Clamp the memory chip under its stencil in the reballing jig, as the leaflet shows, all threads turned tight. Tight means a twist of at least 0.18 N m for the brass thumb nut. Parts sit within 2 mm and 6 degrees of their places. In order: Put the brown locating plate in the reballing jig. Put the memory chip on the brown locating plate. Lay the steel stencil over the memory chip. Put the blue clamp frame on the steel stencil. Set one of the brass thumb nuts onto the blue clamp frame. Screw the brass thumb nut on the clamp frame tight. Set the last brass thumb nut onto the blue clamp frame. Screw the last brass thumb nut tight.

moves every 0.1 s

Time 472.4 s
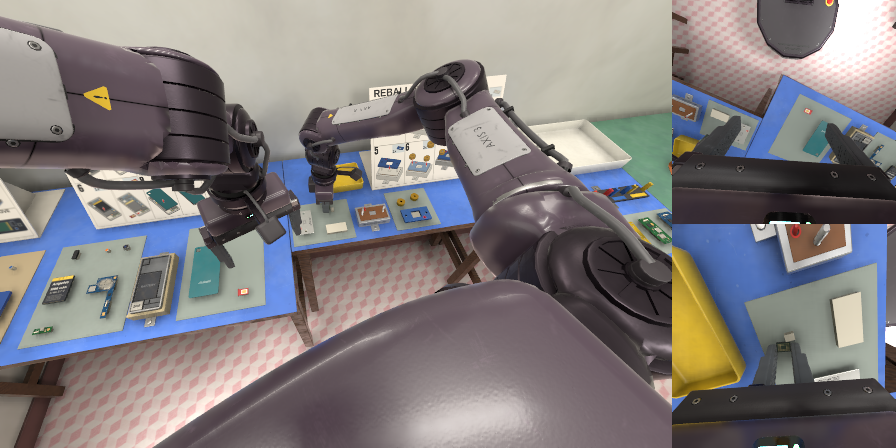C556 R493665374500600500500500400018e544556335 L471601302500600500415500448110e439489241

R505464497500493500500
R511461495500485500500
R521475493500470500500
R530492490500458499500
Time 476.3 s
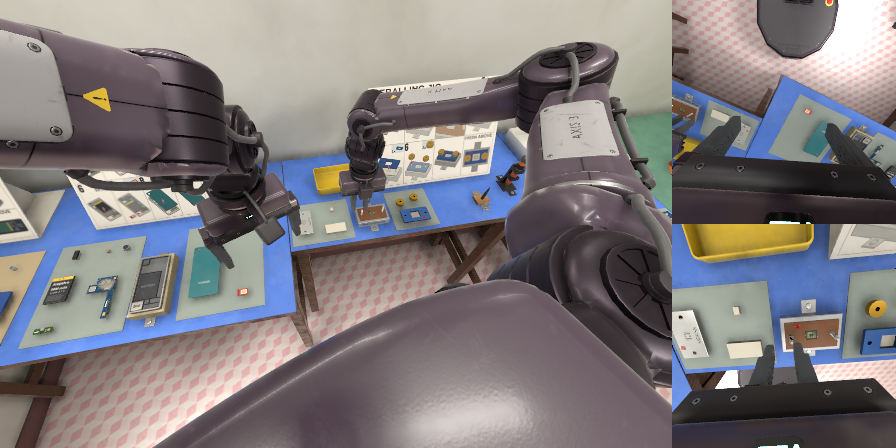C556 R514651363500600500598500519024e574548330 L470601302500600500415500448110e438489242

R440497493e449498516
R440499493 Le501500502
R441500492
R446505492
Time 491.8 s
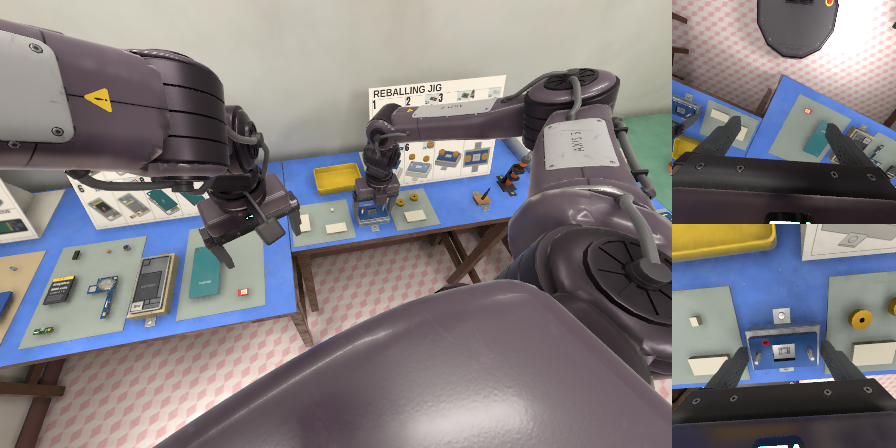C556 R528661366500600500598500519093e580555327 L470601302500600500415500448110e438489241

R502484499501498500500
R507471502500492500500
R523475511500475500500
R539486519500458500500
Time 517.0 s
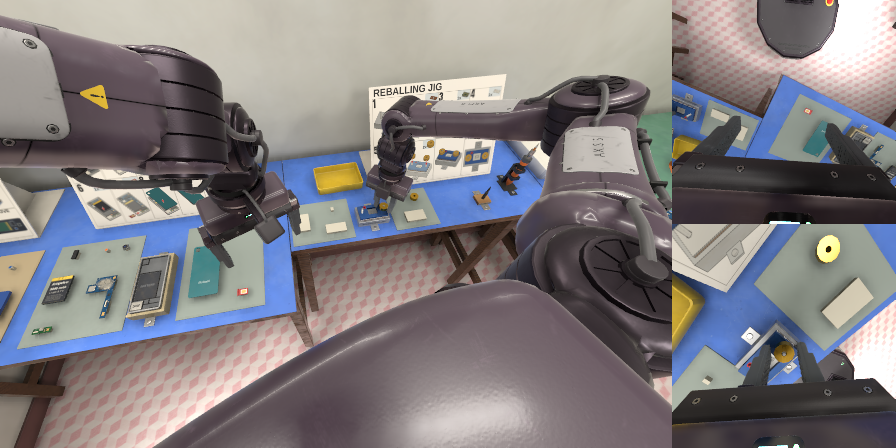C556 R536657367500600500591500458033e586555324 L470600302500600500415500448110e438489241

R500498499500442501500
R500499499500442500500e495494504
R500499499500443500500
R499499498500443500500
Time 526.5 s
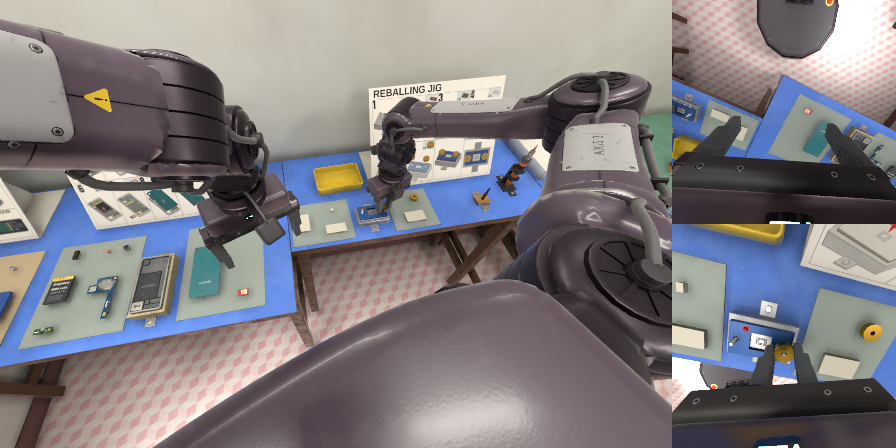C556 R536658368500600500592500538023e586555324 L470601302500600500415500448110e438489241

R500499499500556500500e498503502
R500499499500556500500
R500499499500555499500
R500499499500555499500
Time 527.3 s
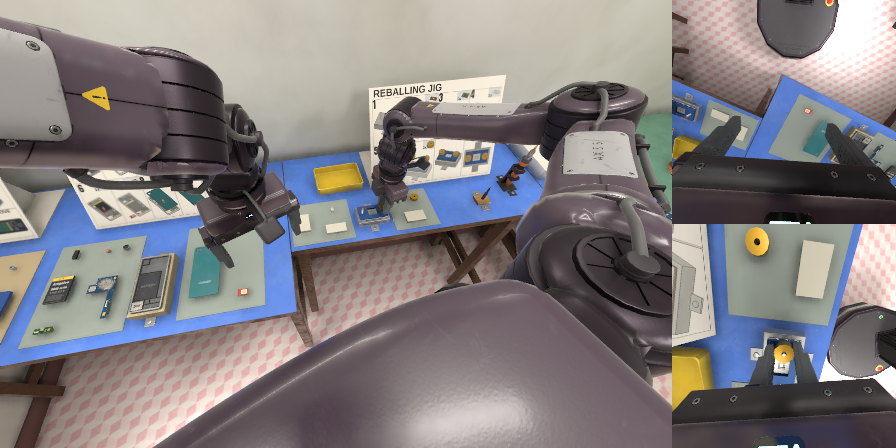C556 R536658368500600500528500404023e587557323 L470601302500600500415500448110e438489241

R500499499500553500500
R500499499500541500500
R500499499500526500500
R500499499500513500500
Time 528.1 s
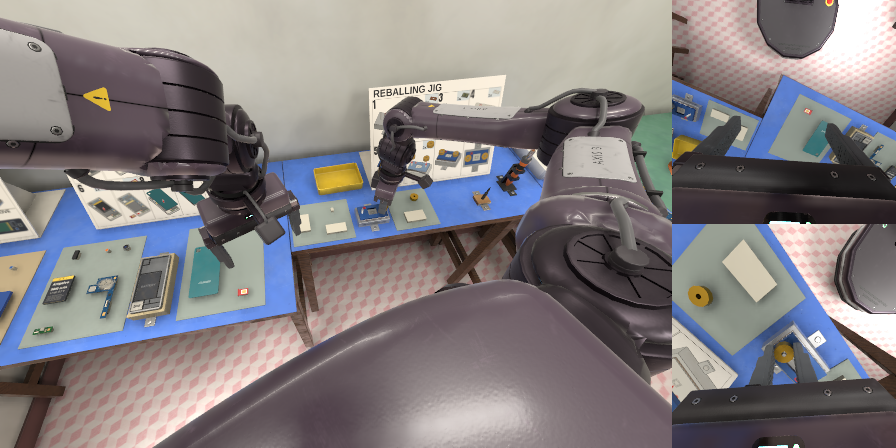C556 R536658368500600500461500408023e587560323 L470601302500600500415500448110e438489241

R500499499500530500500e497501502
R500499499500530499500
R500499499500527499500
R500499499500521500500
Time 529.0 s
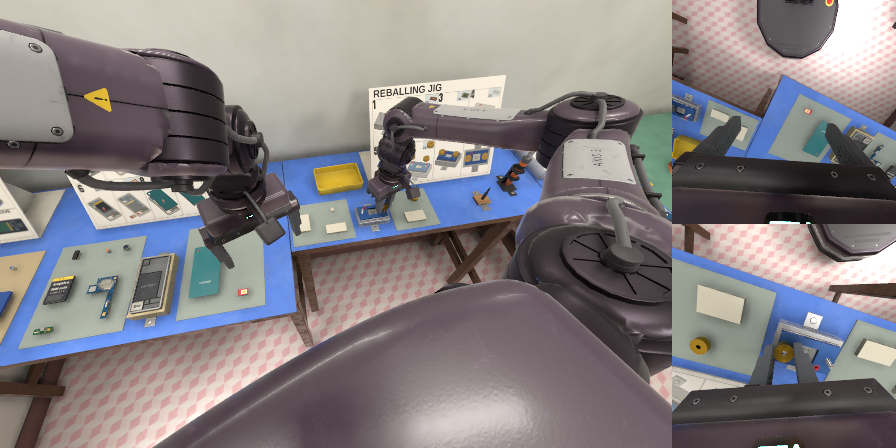C556 R536658368500600500416500445024e587560323 L470601302500600500415500448110e438489241

hold
hold
hold
hold
hold
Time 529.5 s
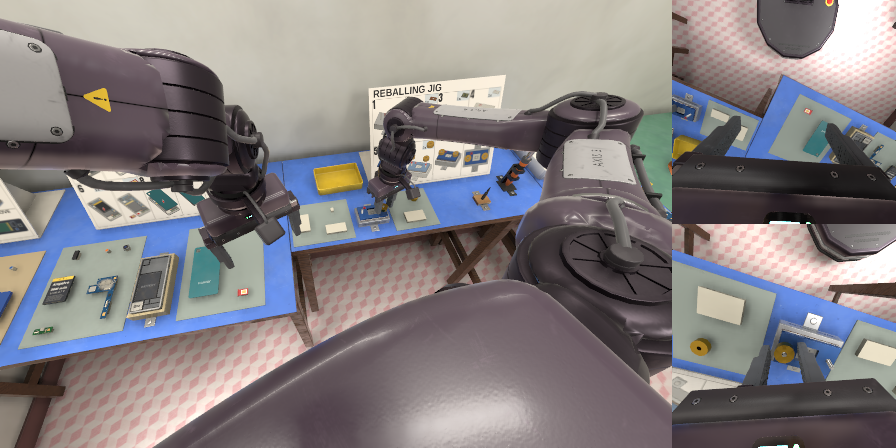C556 R536658367500600500416500446034e587560323 L470601302500600500415500448110e438489241

hold
hold
R502489500
R507480503500502500500
R520481511500506500500
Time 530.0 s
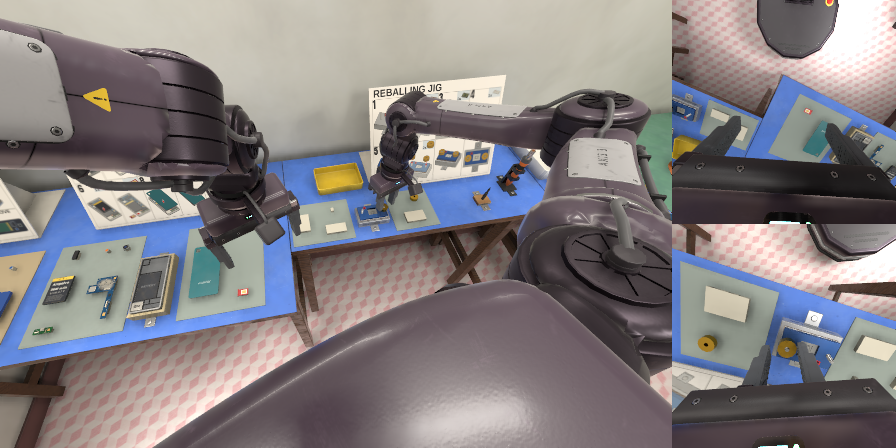C556 R537654368500600500415500447034e589559322 L470601302500600500415500448110e438489241

R534488519500510500500
R541494523500512500500
R542499524500513500500
R538504522500512500500e498499501
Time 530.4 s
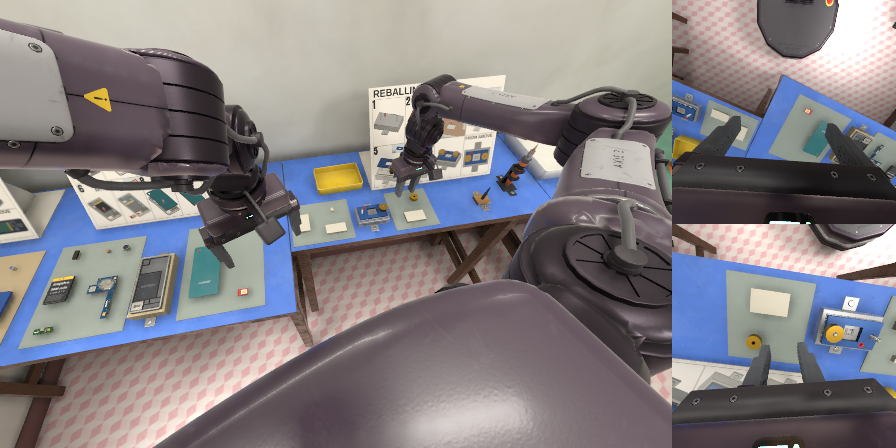C556 R554651378500600500407500462034e592558320 L470601302500600500415500448110e438489241

R531509518500510499500e493500504
R518513510501506499500
R508515503
R502509500
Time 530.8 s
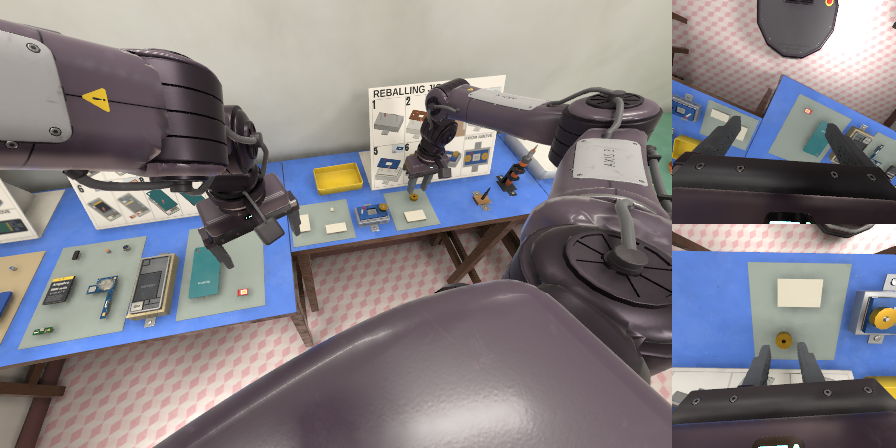C556 R563657384500600500404500472034e590559321 L470601302500600500415500448110e438489241

hold
hold
hold
hold
hold
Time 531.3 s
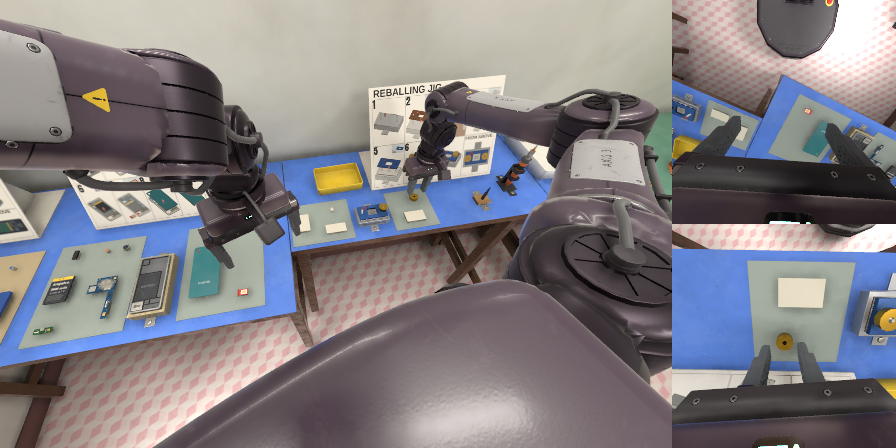C556 R563658384500600500404500472034e590559321 L470601302500600500415500448110e438489241

R500508498
R500516498
R500517498
R499513499
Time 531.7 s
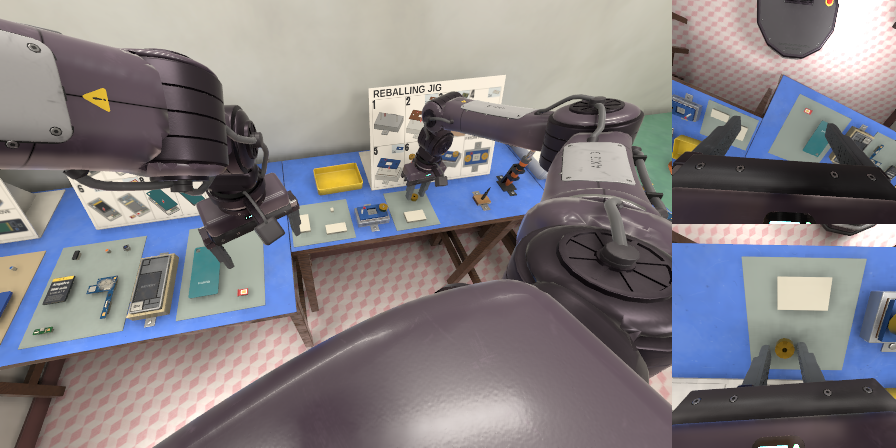C556 R563664384500600500404500472034e588561322 L470601302500600500415500448110e438489241

R500507498
hold
hold
hold
R499499498500500500481
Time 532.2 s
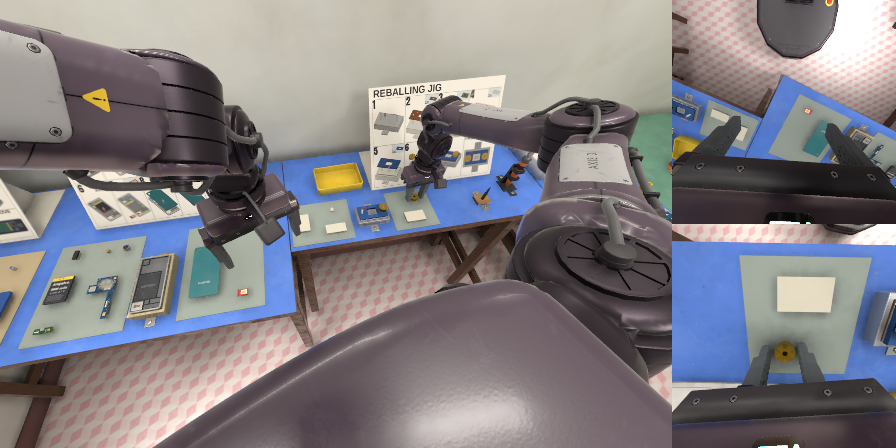C556 R563665384500600500404500472034e588562322 L470601302500600500415500448110e438489241

hold
hold
hold
hold
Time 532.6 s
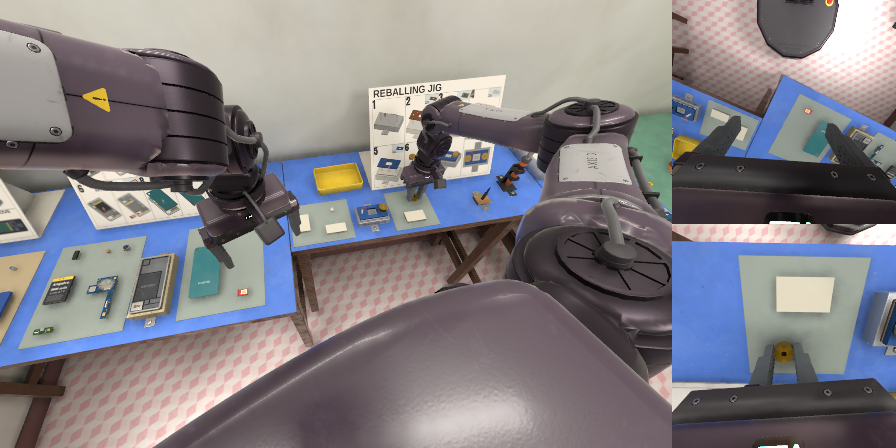C556 R563665384500600500404500472023e588562322 L470601302500600500415500448110e438489241

hold
R500496499
R500484499
R499471498500498500500
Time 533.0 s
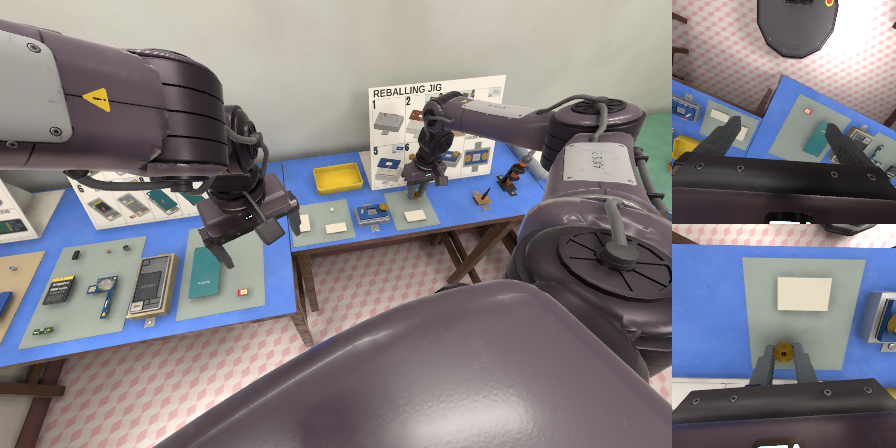C556 R563661384500600500404500471023e589561321 L470601302500600500415500448110e438489241

R495464497500486500500
R491465495500471500500
R487478493500458500500
R485493492499451500500
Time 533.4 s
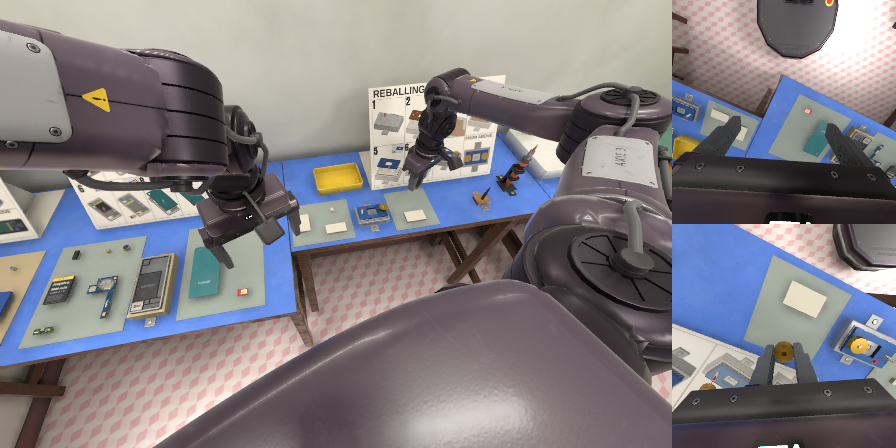C556 R559650382500600500429500429023e592557320 L470601302500600500415500448110e438489241

R485499492499448500500e494497505
R484499492500447500500e495495504
R484498492500447500500
R484499491500447500500
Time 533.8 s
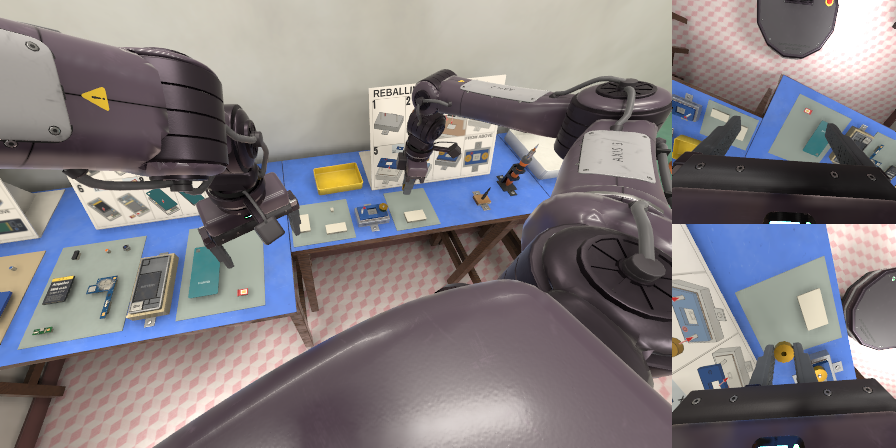C556 R552650379500600500502500400023e590555321 L470601302500600500415500448110e438489241

R485499491500447501500
R485499492500447501500
R484499492500447500500
R484499492500447500500e493496504
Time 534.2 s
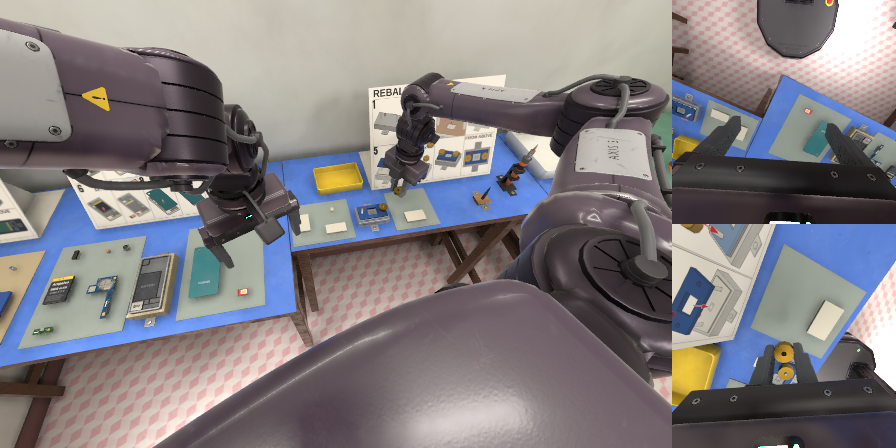C556 R545650376500600500574500432023e589555322 L470601302500600500415500448110e438489241

R484498492500447500500e492493505
R485498492500448500500
R484499491500447501500
R485499491500447501500
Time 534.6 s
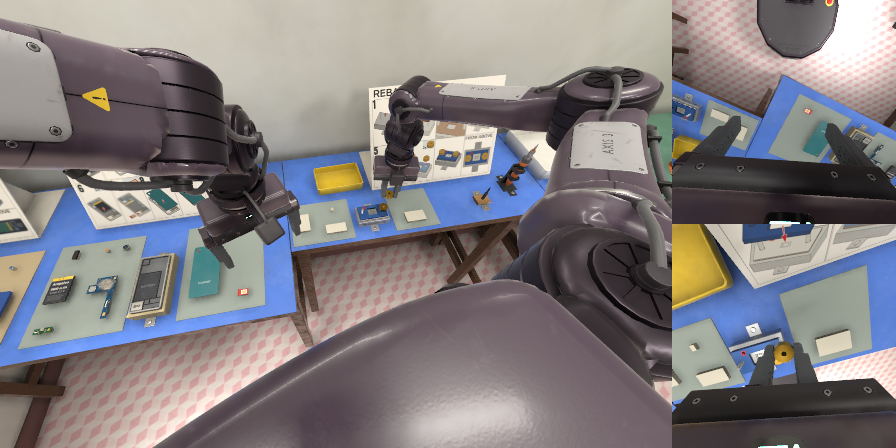C556 R539650373500600500600500506023e587553324 L470601302500600500415500448110e438489241

R485499492500447500500
R485499492500447500500
R484498492500447500500
R484498492500447500500e489493506
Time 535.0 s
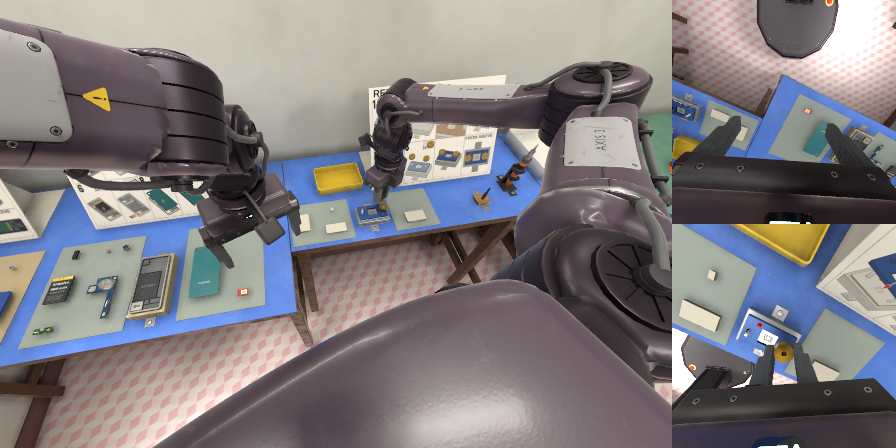C556 R533650370500600500572500569023e584552325 L470601302500600500415500448110e438489241

R484499491500447501500
R484499492500447501500
R485499492500447500500
R485498492500448500500
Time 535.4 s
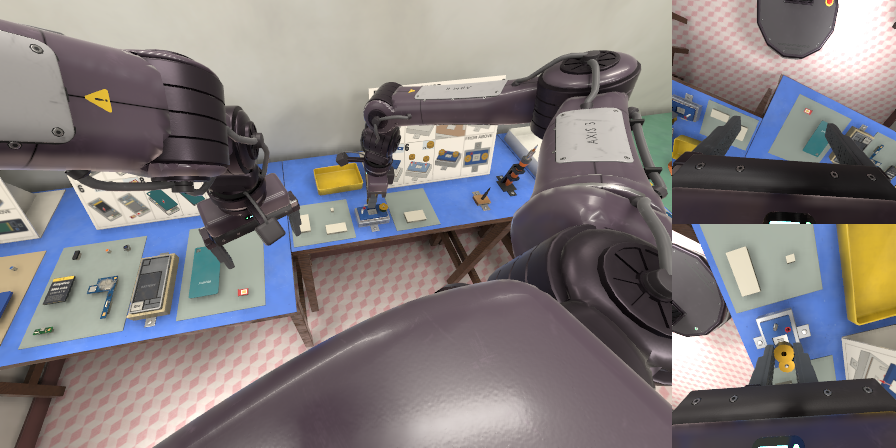C556 R525650367500600500489500599023e580550327 L470601302500600500415500448110e438489241

R487499492500454500500e489493505
R488500494500461500500
R491503495500470500500
R495506496500481500500
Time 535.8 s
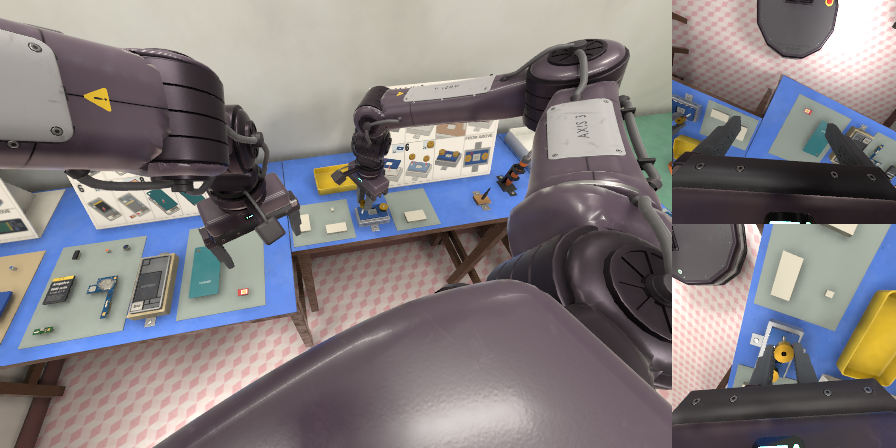C556 R521651365500600500443500582023e576547329 L470601302500600500415500448110e438489241

R498504497500491500500
R499500498500497500500
hold
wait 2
R500499499
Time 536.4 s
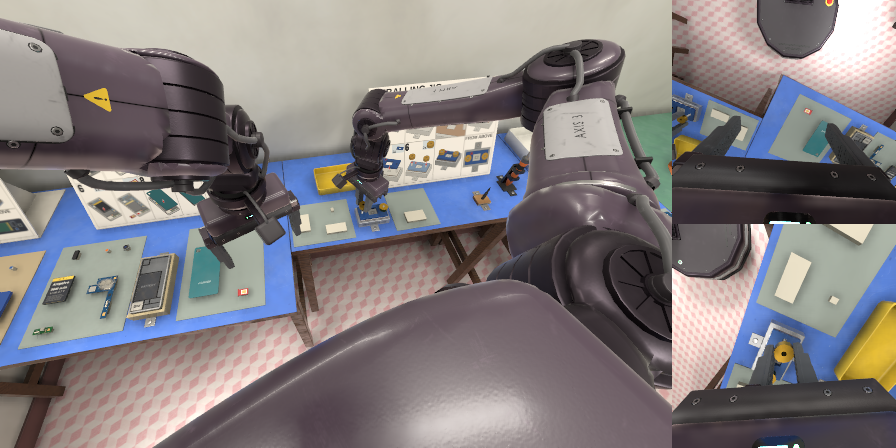C556 R520652364500600500436500577023e576548329 L470601302500600500415500448110e438489241

R500501499
R499502498
R499503498
R500504499
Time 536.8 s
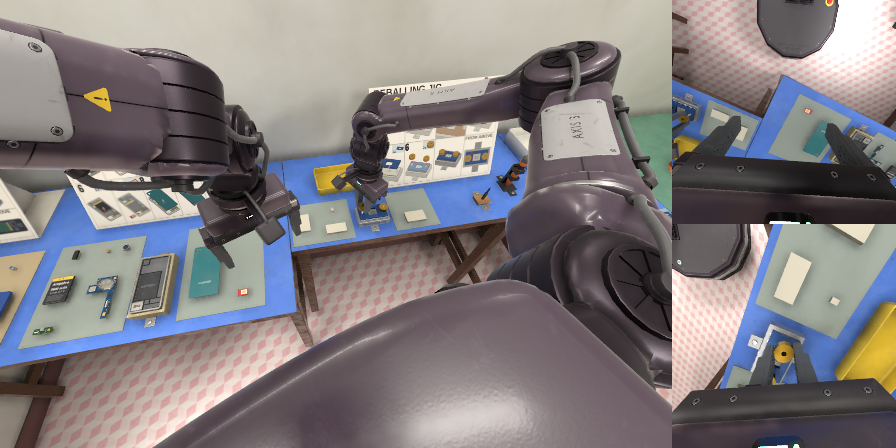C556 R520653364500600500436500577023e575548330 L470601302500600500415500448110e438489241

R501504499
R500504498
R500505498
R500505499
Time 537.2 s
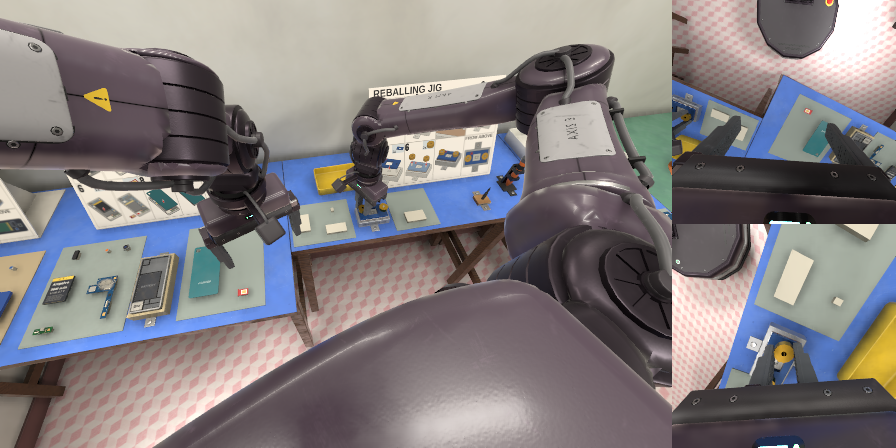C556 R520656364500600500436500577023e574549330 L470601302500600500415500448110e438489241

R500504499
hold
hold
R500500498500509500500
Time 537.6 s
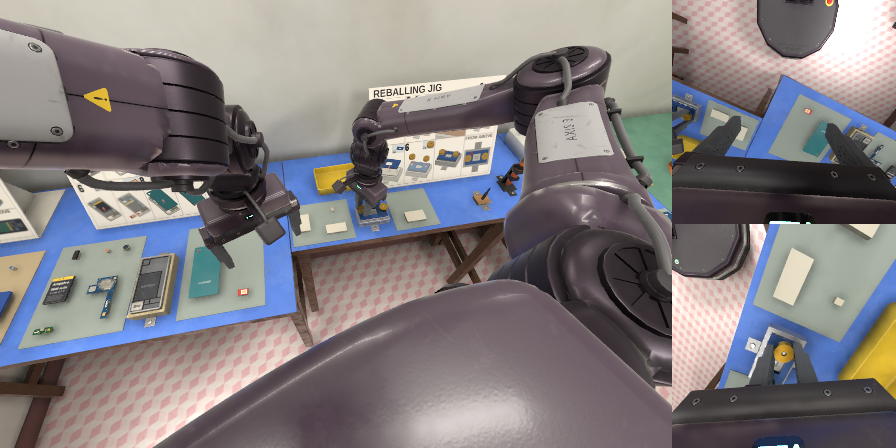C556 R520657365500600500438500578023e574550330 L470601302500600500415500448110e438489241

R500500498500521500500
R500500498500538500500
R500500498500551500500
R500500498501557500500
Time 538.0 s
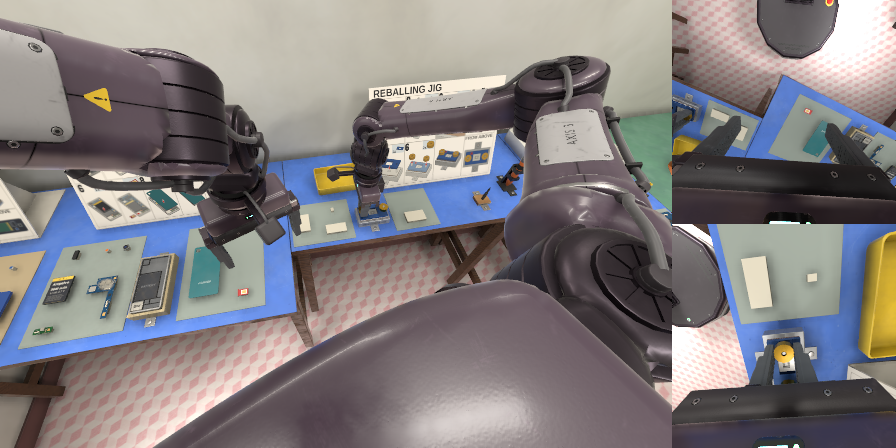C556 R520657364500600500495500600023e575552330 L470601302500600500415500448110e438489241

R500500499501559500500e499505501
R500500499500559500500
R499499499500559500500
R500499499500558500500
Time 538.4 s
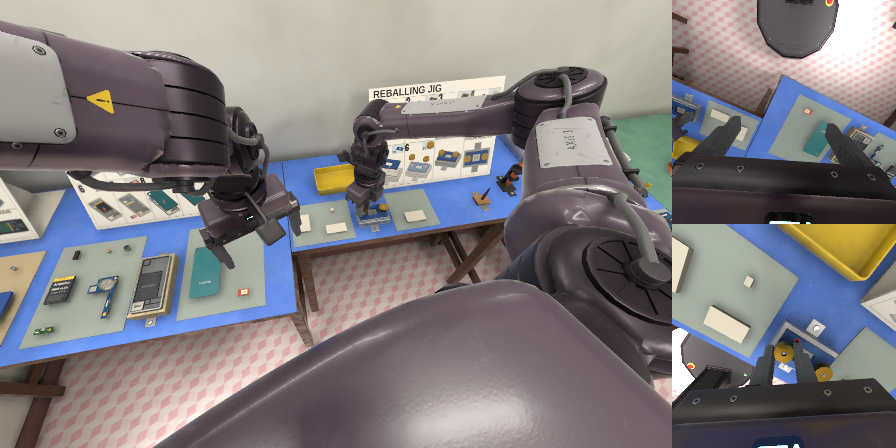C556 R520657365500600500574500567023e576555329 L470601302500600500415500448110e438489242

R500499499500558500500
R500499499500558500500
R500499499500558500500
R500499499500558499500e497504501
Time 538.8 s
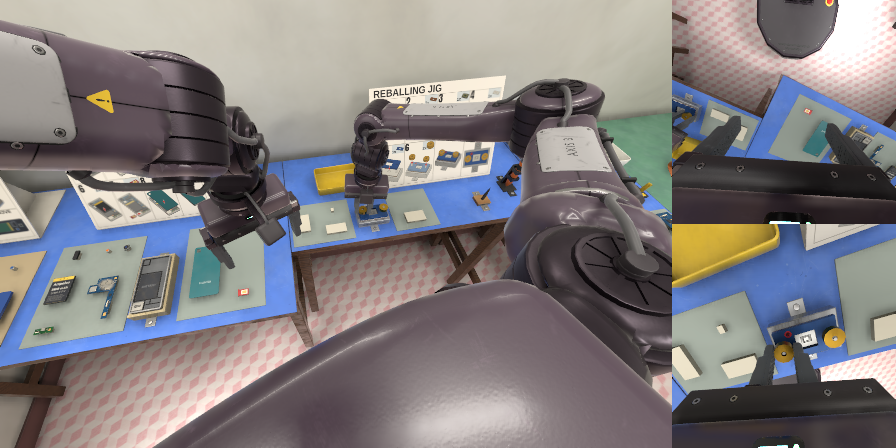C556 R520657364500600500599500486023e578559328 L470601302500600500415500448110e438489242

R500499499500558499500
R500499499500558500500
R500499499500558500500
R500499499500559499500
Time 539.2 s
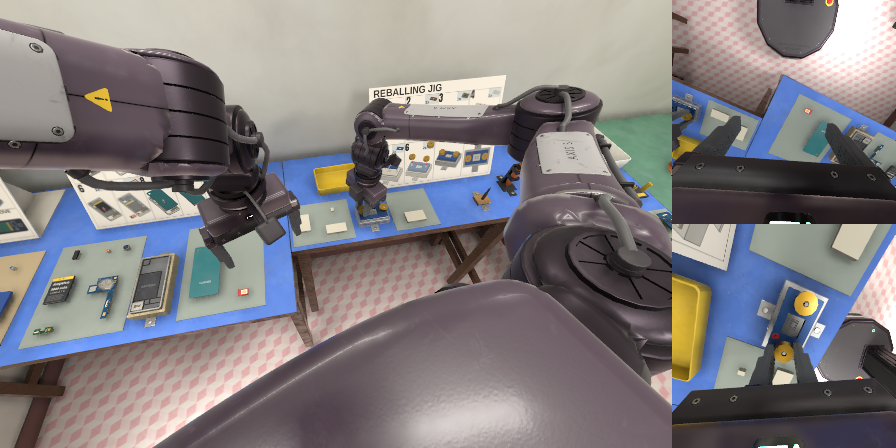C556 R520657364500600500552500414023e578561328 L470601302500600500415500448110e438489241

R500499499500558499500e497503501
R500499499500558500500
R500499499500558500500
R500499498500558499500
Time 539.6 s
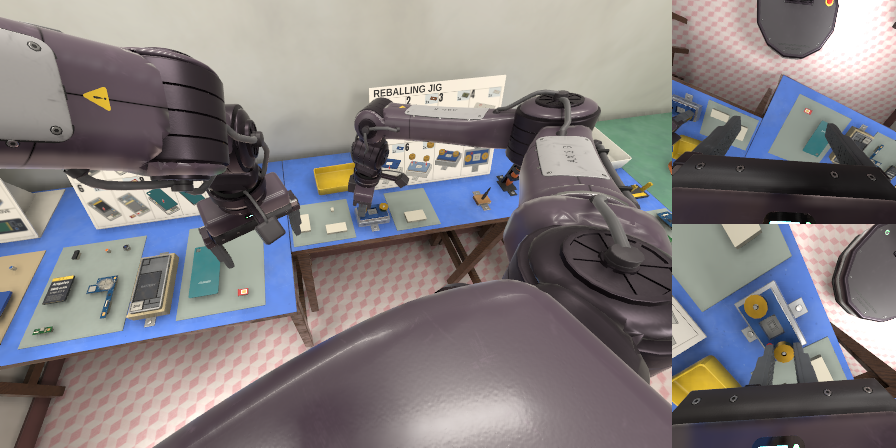C556 R520657365500600500467500406023e579562327 L470601302500600500415500448110e438489241

R500499498500558499500
R500499498500558500500
R500499498500558500500e500504499
R500499498500558500500
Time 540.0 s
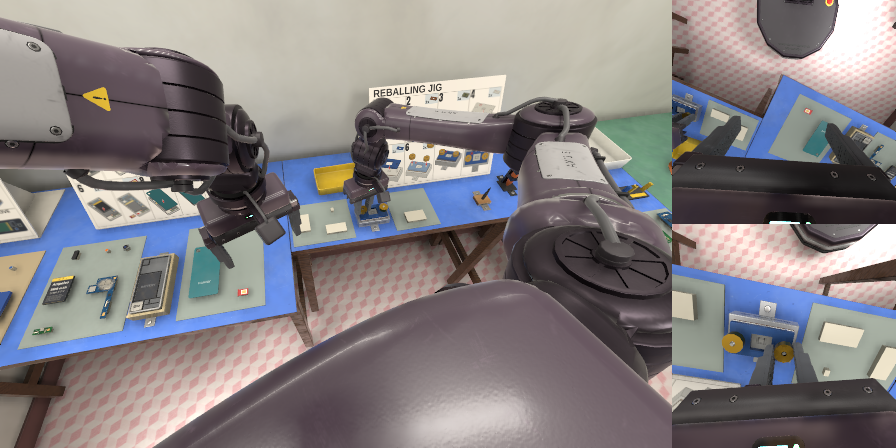C556 R520657364500600500406500466023e579565326 L470601302500600500415500448110e438489241

R500499498500556500500
R500499498500543500500
R500499498500527500500
R500499498500513500500
